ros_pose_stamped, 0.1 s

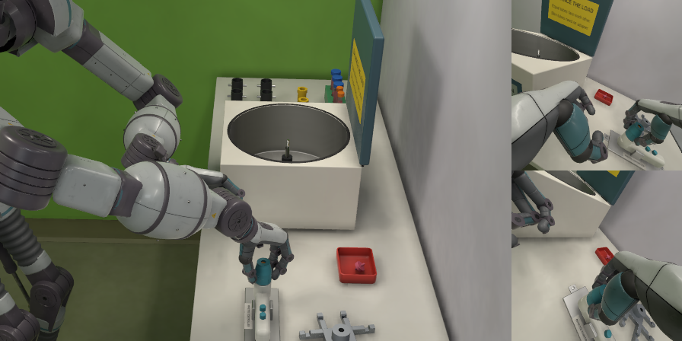R 762 -87 95, 0 0 -100, 63 77 0, 30, tips 20 30 153, 30 80 154, 5 79 154. L 634 12 146, 61 -50 -61, -63 -77 0, 24, tips 24 -28 133, 25 -89 135, 9 -54 93. Base. Camera 1110 -1410 1215, -23 82 -53, 96 29 3
right_pose: {position: {x: 0.7615, y: -0.0868, z: 0.0955}, orientation: {x: -0.337, y: -0.941, z: -0.001, w: 0.001}}
right_gripper: {position: 0.0296}
right_thumb: {thumb_x: 0.0205, thumb_y: 0.0297, thumb_z: 0.1526}
right_index: {index_x: 0.0295, index_y: 0.0802, index_z: 0.1544}
right_middle: {middle_x: 0.0054, middle_y: 0.0792, middle_z: 0.1543}
left_pose: {position: {x: 0.6342, y: 0.0120, z: 0.1456}, orientation: {x: 0.846, y: -0.301, z: 0.415, w: 0.150}}
left_gripper: {position: 0.0236}
left_thumb: {thumb_x: 0.0241, thumb_y: -0.0275, thumb_z: 0.1334}
left_index: {index_x: 0.0248, index_y: -0.0892, index_z: 0.1349}
left_middle: {middle_x: 0.0086, middle_y: -0.0539, middle_z: 0.0927}
base: {forward: 0.0000, left: 0.0000, turn_left: 0.000}

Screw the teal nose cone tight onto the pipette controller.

right_pose: {position: {x: 0.7616, y: -0.0868, z: 0.0955}, orientation: {x: -0.424, y: -0.906, z: -0.001, w: 0.001}}
right_gripper: {position: 0.0150}
right_thumb: {thumb_x: 0.0231, thumb_y: 0.0509, thumb_z: 0.1473}
right_index: {index_x: 0.0290, index_y: 0.0643, index_z: 0.1495}
right_middle: {middle_x: 0.0065, middle_y: 0.0721, middle_z: 0.1510}
left_pose: {position: {x: 0.6343, y: 0.0117, z: 0.1459}, orientation: {x: 0.846, y: -0.301, z: 0.415, w: 0.150}}
left_thumb: {thumb_x: 0.0241, thumb_y: -0.0275, thumb_z: 0.1336}
left_index: {index_x: 0.0248, index_y: -0.0893, index_z: 0.1348}
left_middle: {middle_x: 0.0086, middle_y: -0.0540, middle_z: 0.0919}
base: {forward: -0.0001, left: 0.0001, turn_left: 0.000}
